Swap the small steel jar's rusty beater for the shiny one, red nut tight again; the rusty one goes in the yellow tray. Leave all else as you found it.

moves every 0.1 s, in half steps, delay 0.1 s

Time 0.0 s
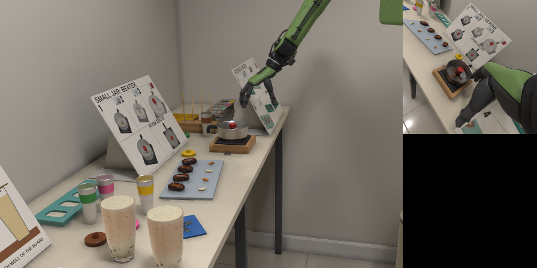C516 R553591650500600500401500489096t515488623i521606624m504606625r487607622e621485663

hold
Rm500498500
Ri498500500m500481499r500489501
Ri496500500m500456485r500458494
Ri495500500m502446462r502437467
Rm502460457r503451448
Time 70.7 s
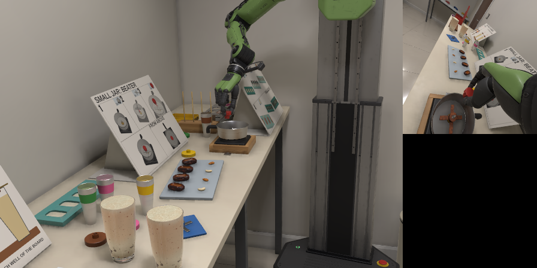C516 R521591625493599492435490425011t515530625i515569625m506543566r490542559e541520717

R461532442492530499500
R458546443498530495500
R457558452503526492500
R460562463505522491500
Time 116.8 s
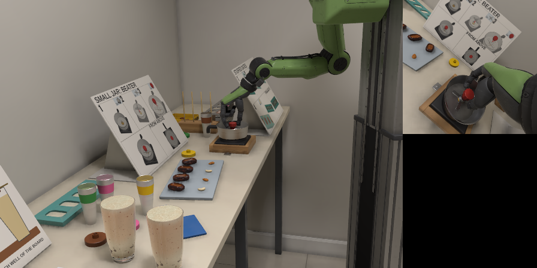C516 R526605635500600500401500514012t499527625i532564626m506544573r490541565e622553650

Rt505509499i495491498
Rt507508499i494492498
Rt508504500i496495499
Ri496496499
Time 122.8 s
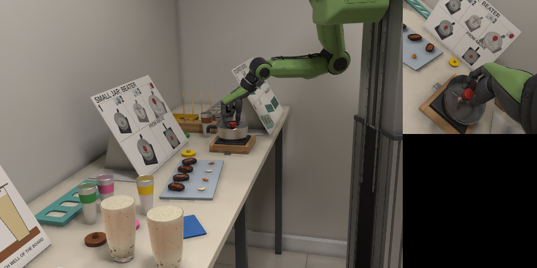C516 R526605635500600500401500514004t499533625i531558625m506544573r490541565e622553651

Rt508505500i496495499
Ri496496499
Rt508503499i495497498
Rt510503499i494497498
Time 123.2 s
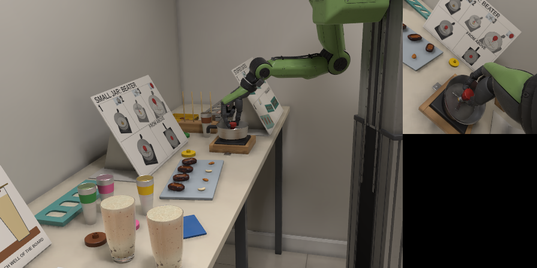C516 R526605635500600500401500514005t501532625i528559626m506544573r490541565e622553651

Rt511503499i493497498
Rt512504499i493496498
Rt511506498i493495498
Rt510507498i494494498
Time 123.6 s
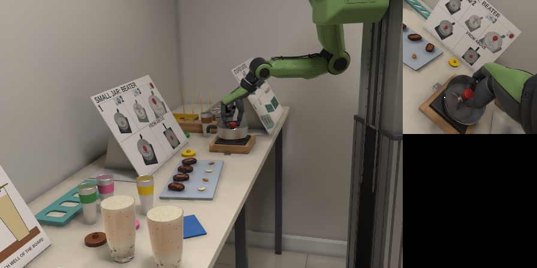C516 R526605635500600500401500514013t510527625i519564626m506544573r490541565e622553650

Rt509508498
Rt505499500i498501500
Rt503497500i499504500
Rt501496500i499505500
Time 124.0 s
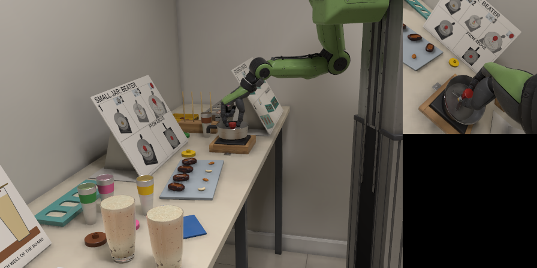C516 R526605635500600500401500514016t516525625i515567626m506544573r490541565e622553651

Rt496497500i504503500
Rt488501500i511500500
Rt483506500i516495500
Rt485508500i514492500
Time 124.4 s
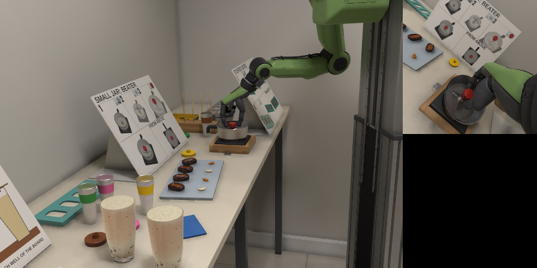C516 R526605635500600500401500514019t508523625i523569626m506544573r490541565e622553651

Rt493509499i506492499
Rt502509500i498491499
Rt507509499i495491498
Rt508505500i495494499
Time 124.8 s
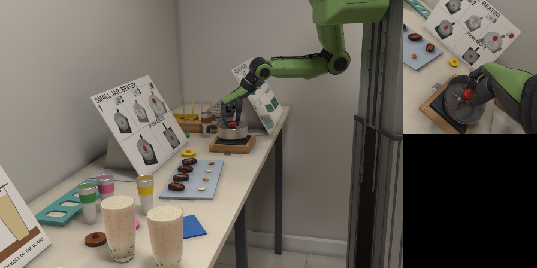C516 R526605635500600500401500514003t499533625i530558625m506544573r490541565e622553651

hold
Rt508503500i496496499
Rt509503499i495497498
Rt510503499i493497498
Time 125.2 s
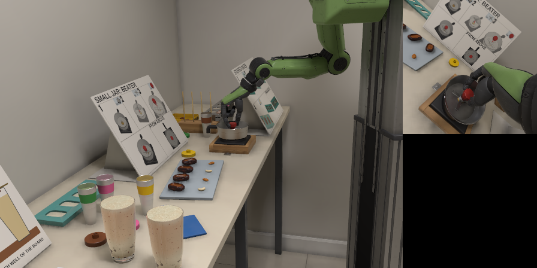C516 R526605635500600500401500514005t501532625i528559626m506544573r490541565e622553651

Rt512504499i493497498
Rt512505499i492496498
Rt512506498i493495498
Rt510507498
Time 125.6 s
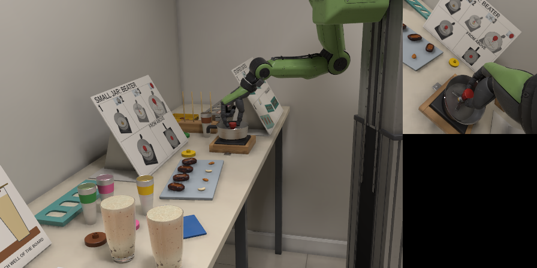C516 R526605635500600500401500514013t509527625i519564626m506544573r490541565e622553650

Rt506500500i497501500
Rt504498500i499503500
Rt503496500i499505500
Rt498497500i501504500
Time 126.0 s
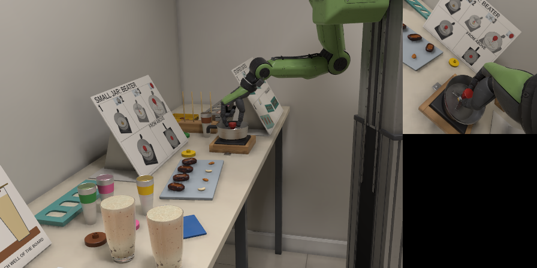C516 R526605635500600500401500514016t516525625i515567626m506544573r490541565e622553651

Rt491499500i508501500
Rt484504500i514496500
Rt484508500i516492500
Rt490509500i509492500
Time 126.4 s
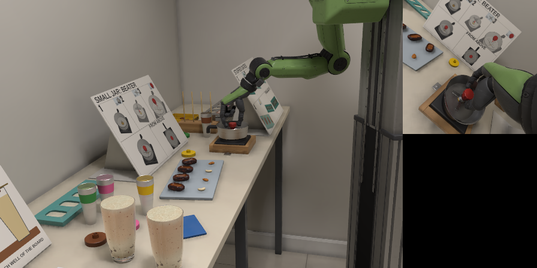C516 R526605635500600500401500514017t504524625i526567626m506544573r490541565e622553651

Rt499509499i502492499
Rt505509499i495491498
Rt507508499i494492498
Rt507504500i496495499
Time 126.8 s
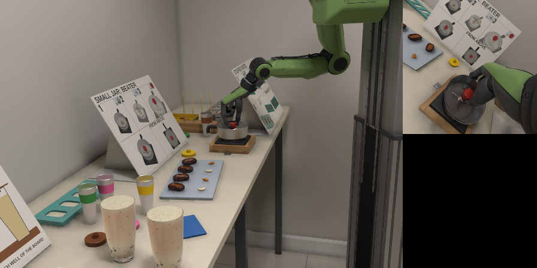C516 R526605635500600500401500514003t499533624i530558625m506544573r490541565e622553651

Rt508504500i496496499
Rt509503500i495497499
Rt510503499i494497498
Rt511504499i493497498
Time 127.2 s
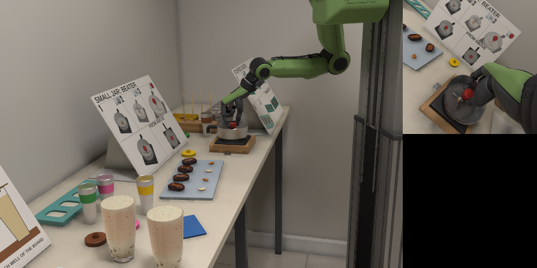C516 R526605635500600500401500514008t503530625i526561626m506544573r490541565e622553651

Rt512505499i493496498
Rt512506498i493495498
Rt510507498i494494498
Rt509508498
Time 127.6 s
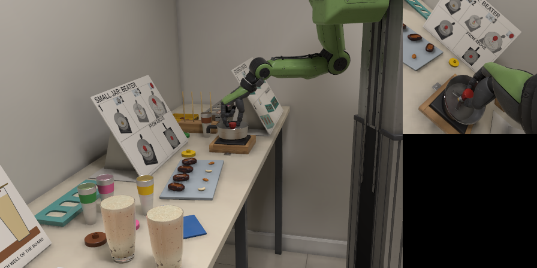C516 R526605635500600500401500514013t511527625i518565626m506544573r490541565e622553651

Rt504499500i498502500
Rt503496500i499505500
Rt501496500
Rt494497500i505503500
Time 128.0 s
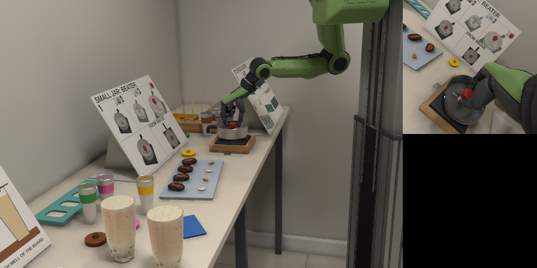C516 R526605635500600500401500514017t517524625i515568626m506544573r490541565e622553651

Rt486502500i512498500
Rt483506500i516494500
Rt487509500i512492500
Rt496509499i505492499
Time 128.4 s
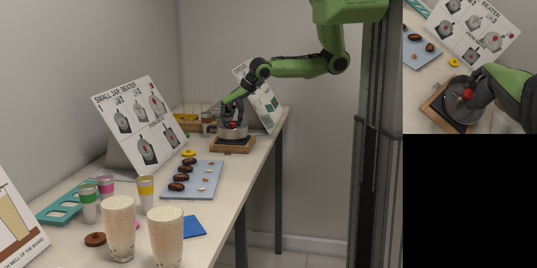C516 R526605635500600500401500514014t501526625i529566626m506544573r490541565e622553651

Rt503509500i498492499
Rt507509499i495491498
Rt507505500i495494499
Rt507504500i496496499
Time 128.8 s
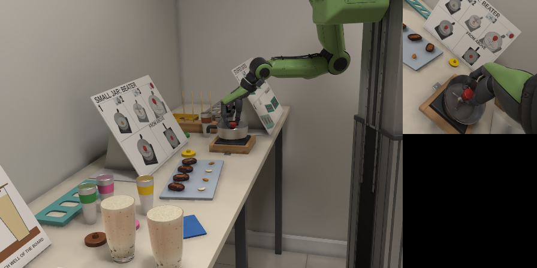C516 R526605635500600500401500514003t500533625i530558625m506544573r490541565e622553651

Rt508503500i495497499
Rt509503499i494497498
Rt511503499i494497498
Rt511504499i493497498
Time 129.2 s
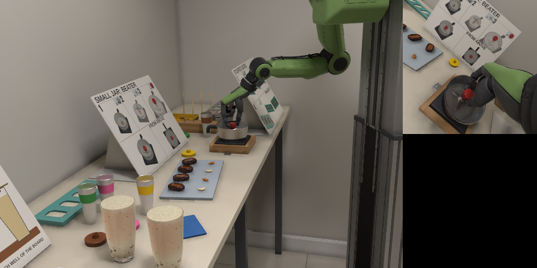C516 R526605635500600500401500514008t503530625i525561626m506544573r490541565e622553651

Rt512505498i493496498
Rt511507498i493494498
Rt509508498
Rt505500500i498501500
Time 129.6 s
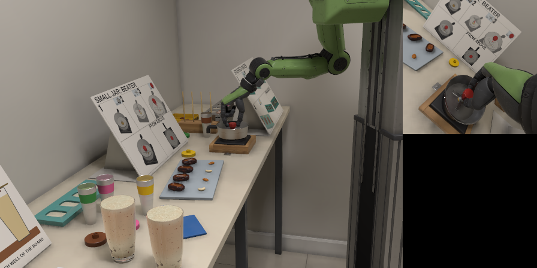C516 R526605635500600500401500514013t513526625i516565626m506544573r490541565e622553650

Rt503497500i499504500
Rt502496500i499505500
Rt497497500i502503500
Rt490500500i510500500
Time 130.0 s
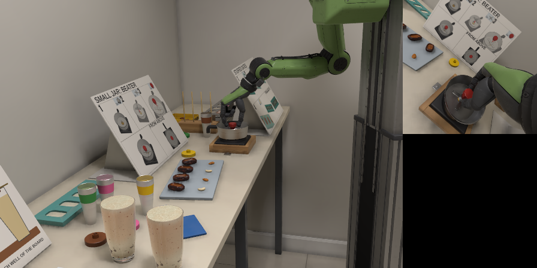C516 R526605635500600500401500514019t516523625i515569626m506544573r490541565e622553651

Rt484505500i516495500
Rt484508500i515492500
Rt491508500i507492500
Rt500509499i499492499
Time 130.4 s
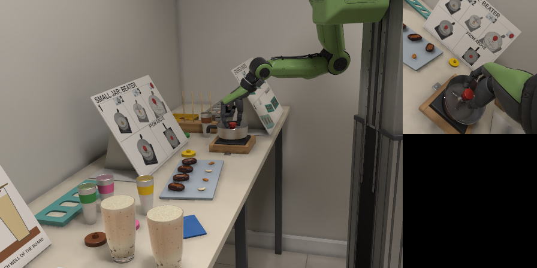C516 R526605635500600500401500514012t498527625i532564626m506544573r490541565e622553651

Rt506509499i495491498
Rt507508499i495492498
Rt507504500i496495499
Rt508503500i496496499
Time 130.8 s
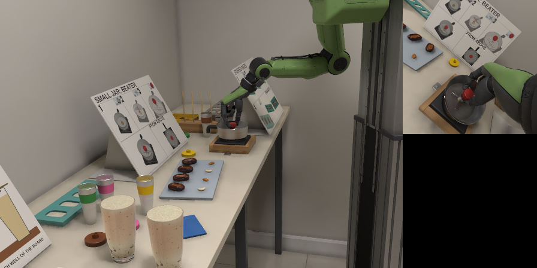C516 R526605635500600500401500514003t500533624i530558625m506544573r490541565e622553651

Rt509503500i495497498
Rt510503499i493497498
Rt512503499i493497498
Rt512504499i492496498
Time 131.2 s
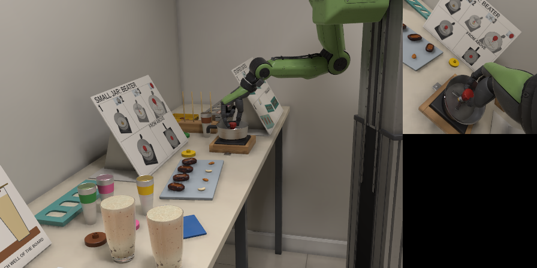C516 R526605635500600500401500514009t504529625i525562626m506544573r490541565e622553651

Rt511506499i493495498
Rt510507498
Rt508508498i498493498
Rt504498500i498502500
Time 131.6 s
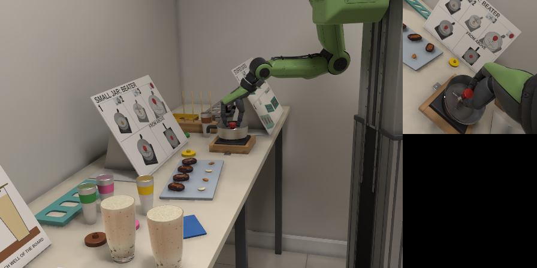C516 R526605635500600500401500514013t513526625i516565626m506544573r490541565e622553651

Rt503495500i499505500
Rt500496500i500505500
Rt493498500i507502500
Rt486503500i514497500
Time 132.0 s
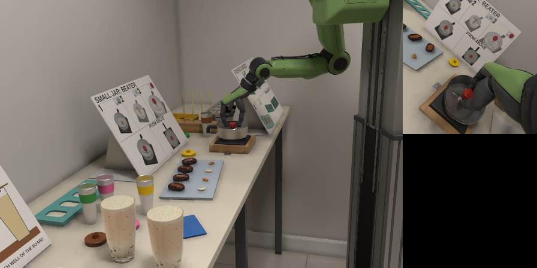C516 R526605635500600500401500514020t515522625i515570626m506544573r490541565e622553651

Rt483507500i516493500
Rt489509500i511492500
Rt497509499i503492499
Rt504510499i496491498
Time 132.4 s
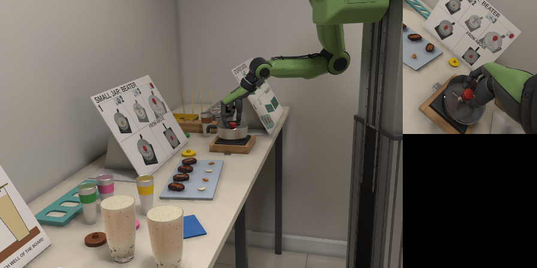C516 R526605635500600500401500514009t498529625i533562626m506544573r490541565e622553651

Rt507509499i494491498
Rt507505500i495495499
Rt508504500i496496499
Rt508503500i495497499
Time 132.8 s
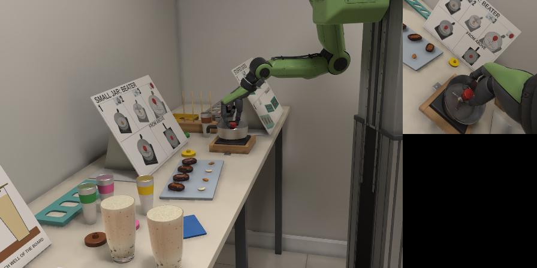C516 R526605635500600500401500514004t500533625i529558625m506544573r490541565e622553651

Rt509503499i494497498
Rt511504499i493497498
Rt512504499i493497498
Rt512506498i493495498
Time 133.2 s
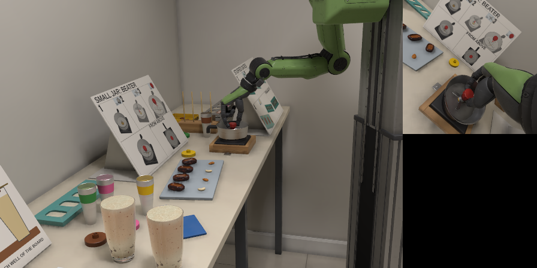C516 R526605635500600500401500514010t506528625i523563626m506544573r490541565e622553650

Rt511507498i494494498
hold
Rt504499500i498501500
Rt503496500i499505500
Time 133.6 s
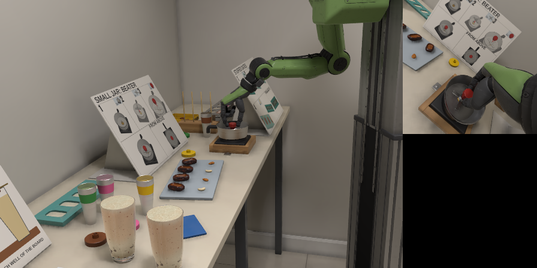C516 R526605635500600500401500514014t515526625i515565626m506544573r490541565e622553651

Rt502496500i499505500
Rt496497500i504503500
Rt488501500i511499500
Rt483506500i516494500
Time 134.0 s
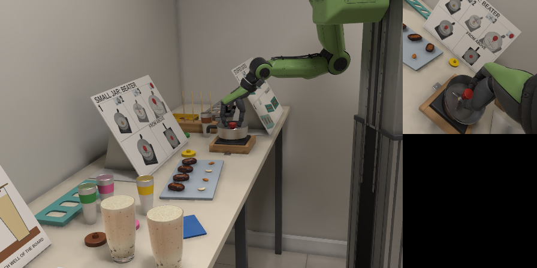C516 R526605635500600500401500514020t514522625i517569626m506544573r490541565e622553651

Rt485508500i514492500
Rt493509499i506492499
Rt502509500i499492499
Rt506509499i494491498
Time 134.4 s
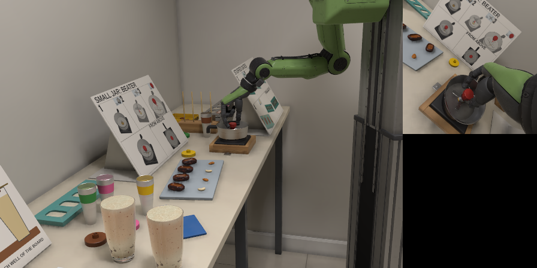C516 R526605635500600500401500514007t498531625i533561625m506544573r490541565e622553651

Rt508505500i495494499
Ri496496499
Rt508503500i496497499
Rt509503499i495497498
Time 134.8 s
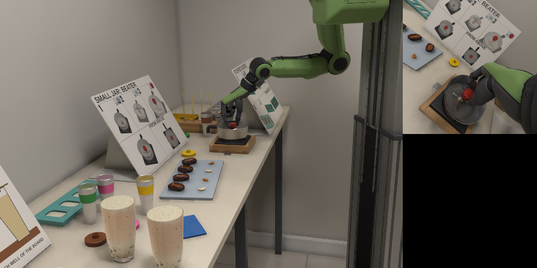C516 R526605635500600500401500514004t501532625i529558625m506544573r490541565e622553651

Rt510503499i493497498
Rt511504499i492497498
Rt512505498i493496498
Rt511506498i493495498
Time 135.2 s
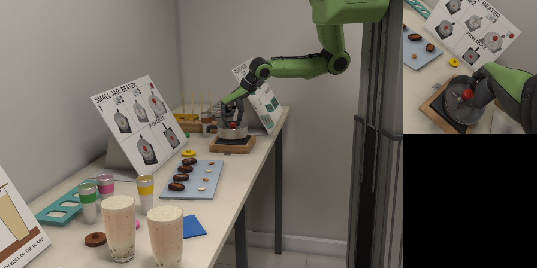C516 R526605635500600500401500514011t507528625i521563626m506544573r490541565e622553650

Rt510508498
Rt506500500i497501500
Rt503498500i499503500
Rt502496500i499505500
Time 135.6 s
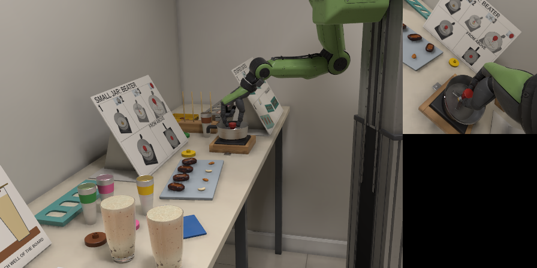C516 R526605635500600500401500514015t516526625i515566626m506544573r490541565e622553651

Rt498496500i501503500
Rt491499500i508501500
Rt484504500i514496500
Rt484508500i516493500
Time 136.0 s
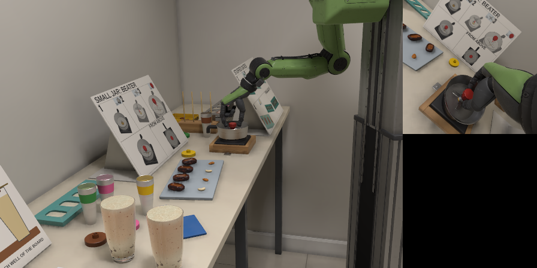C516 R526605635500600500401500514019t511522625i520569626m506544573r490541565e622553651

Rt490509500i510492500
Rt499509500i502492499
Rt505509499i495491498
Rt507508499i494492498
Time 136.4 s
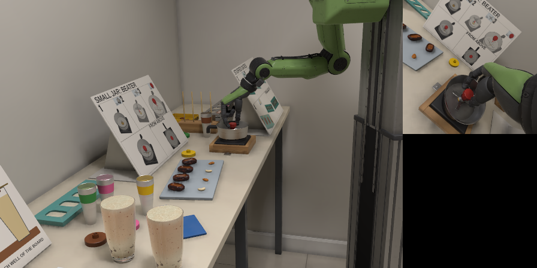C516 R526605635500600500401500514005t499532625i532559625m506544573r490541565e622553651

Rt507504500i496495499
Rt507504500i496496499
Rt509503500i495497499
Rt510503499i494498498
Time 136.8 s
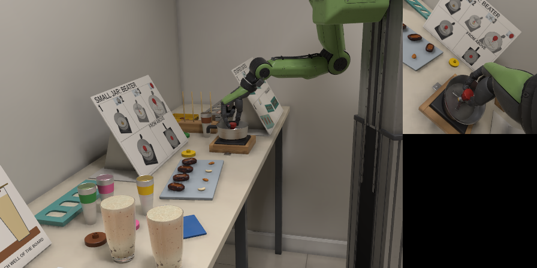C516 R526605635500600500401500514005t501532625i528559626m506544573r490541565e622553651

Rt511503499i493497498
Rt512504498i493496498
Rt512506498i493495498
Rt510507498i494494498
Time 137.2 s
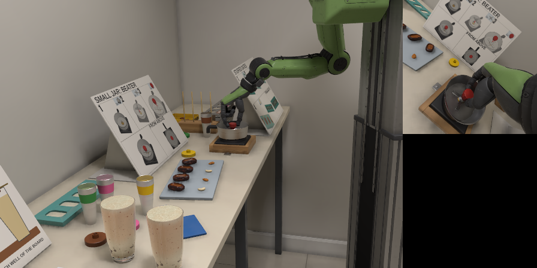C516 R526605635500600500401500514012t509527625i521564626m506544573r490541565e622553650

Rt508508498
Rt504506499i499495499
Rt503500500i500501500
Rt502496500i499505500
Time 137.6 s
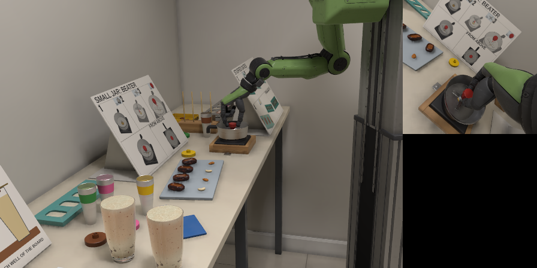C516 R526605635500600500401500514014t515526625i515565626m506544573r490541565e622553651

Rt502496500
Rt500497500
Ri500501500
Rt499499500i501501500
Rt500501500i500501500
Rt499500500
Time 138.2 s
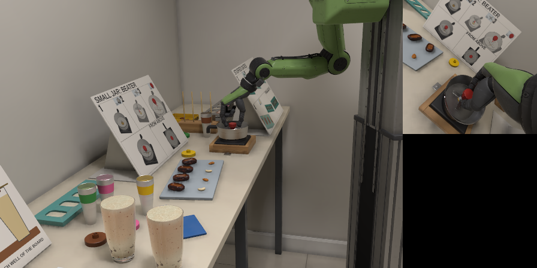C516 R526605635500600500401500514020t516522625i515570626m506544573r490541565e622553651

Rt499501500i500501500m500499501r500499501
hold
Rt499506500i500494500
Ri500494500
Rt500506500i500494500
Rt500501500i500496500
Rt500506498i500495498m500500499r500500499
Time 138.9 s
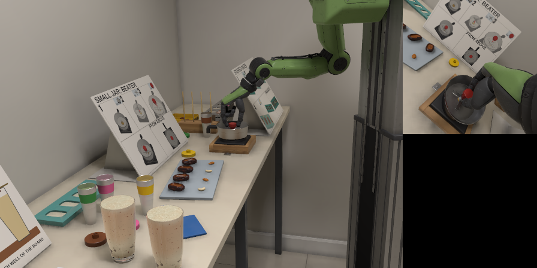C516 R526605635500600500401500514014t515526625i515566626m506543574r490540566e622553651

Rt500508498i501492498m500500497r500500497
Ri501493498
Rt500509498i501492498m500500497r500500497
Rt501509498m500500497r500500497
Rm500500497r500500497
hold
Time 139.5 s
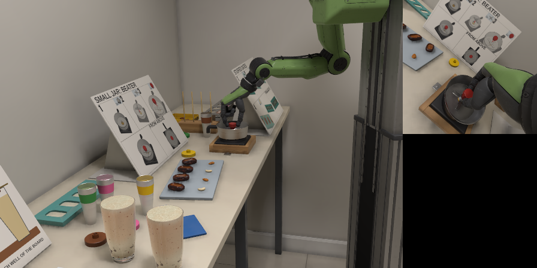C516 R526605635500600500401500514013t515527625i515565625m507544570r490540562e622553651

Rm500500497r500501498
hold
hold
Rm500501499r500501499
hold
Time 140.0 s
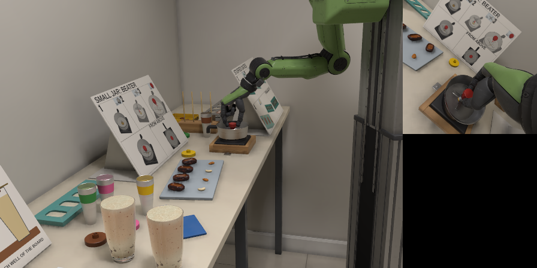C516 R526605635500600500401500514013t515527625i515565625m507544566r490542558e622553651

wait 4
Rt501504499i501496499m500500501r500500501
Rt500497500i500503500m500500502r500500502
Rt499495500i501505500m500500503r500499503
Rt494497500i506503500m500500503
Rt488501500i512499500r500500502
Rt484506500i514494500m500500502r500500502
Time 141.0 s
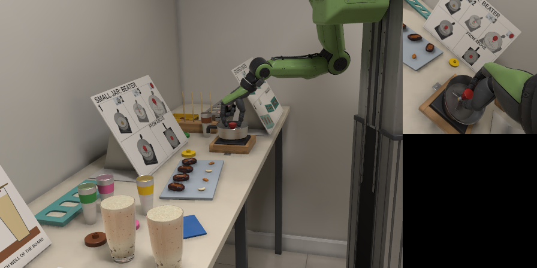C516 R526605635500600500401500514019t511523625i519569626m507544569r490541561e622553651

Rt488509500i511492500
Rt496509500i504492500m500500502
Rt504509500i498492499r500500501
Rt507509499i494491498
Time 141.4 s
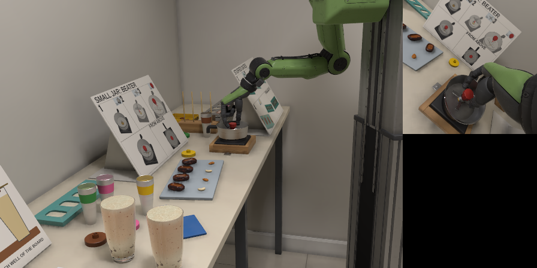C516 R526605635500600500401500514008t497530625i532561626m507544571r490541563e622553651

Rt507505500i495494499r500500501
Rt507504500i496496499m500500501
Rt508503500i496496498
Rt509503499i495497497
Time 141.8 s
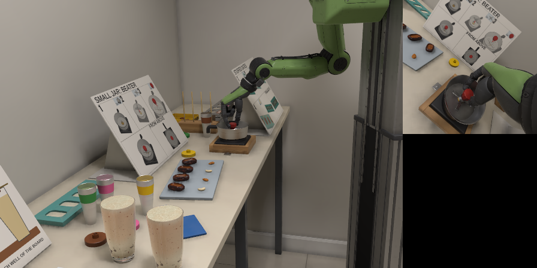C516 R526605635500600500401500514004t500533625i529559626m507544572r490541564e622553651

Rt510503499i494497498
Rt511504499i493496498r500500501
Rt511505498i493495498
Rt510506498i494494498
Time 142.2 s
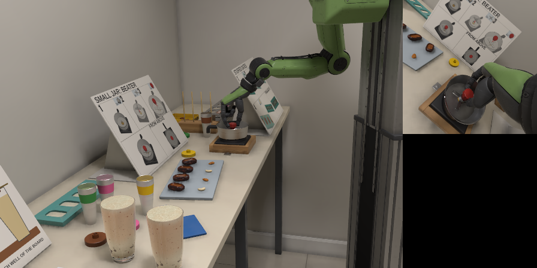C516 R526605635500600500401500514010t506529625i523563626m507544573r490541564e622553650

Rt509507498i496493498
Rt505500500i497501500
Rt503497500i499504500
Rt501496500i499505500
